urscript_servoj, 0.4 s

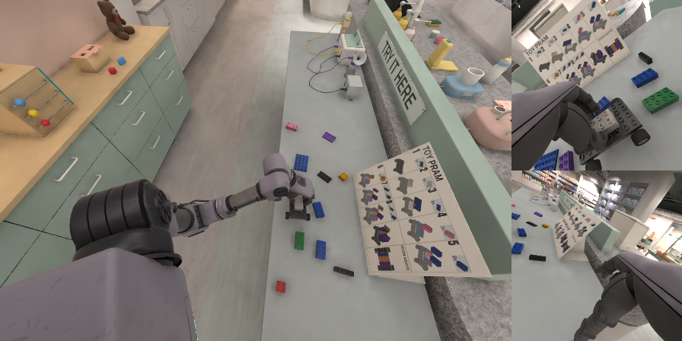R joints -33 81 136 32 -30 52, 407 -301 189, 10 24 -96, 94 30 18, 96, tips 15 -12 123, 26 105 124, 5 106 125, -16 106 122, -40 102 103. L joints -1 17 122 31 -83 -14, 447 277 89, 1 -3 -100, -89 45 -2, 26, tips 15 -27 123, 22 -67 125, 5 -67 125, -12 -42 56, -28 -39 51. Torso joints 520. Base. Head 68 57. Camera 184 65 769, 20 50 -84, 93 -37 0
servoj([-0.5732, 1.4096, 2.3787, 0.5566, -0.5195, 0.9013]) # right
rq_move(0) # right
set_thumb([0.015, -0.012, 0.123]) # right
set_index([0.026, 0.105, 0.124]) # right
set_middle([0.005, 0.106, 0.125]) # right
set_ring([-0.016, 0.106, 0.122]) # right
set_little([-0.040, 0.102, 0.103]) # right
servoj([-0.0118, 0.3020, 2.1350, 0.5440, -1.4503, -0.2395]) # left
rq_move(187) # left
set_thumb([0.015, -0.027, 0.123]) # left
set_index([0.022, -0.067, 0.125]) # left
set_middle([0.005, -0.067, 0.125]) # left
set_ring([-0.012, -0.042, 0.056]) # left
set_little([-0.028, -0.039, 0.051]) # left
set_torso([0.520])
set_base([0.000, 0.000, 0.0000])
set_head([1.1906, 0.9985])

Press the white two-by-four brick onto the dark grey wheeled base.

servoj([-0.5611, 1.3951, 2.3810, 0.5789, -0.5337, 0.8738]) # right
servoj([-0.0105, 0.2996, 2.1348, 0.5426, -1.4519, -0.2404]) # left
rq_move(227) # left
set_thumb([0.018, -0.055, 0.113]) # left
set_index([0.021, -0.052, 0.121]) # left
set_middle([0.005, -0.052, 0.119]) # left
set_little([-0.027, -0.039, 0.051]) # left
set_base([0.083, -0.017, 0.0000])
set_head([1.1893, 0.9985])
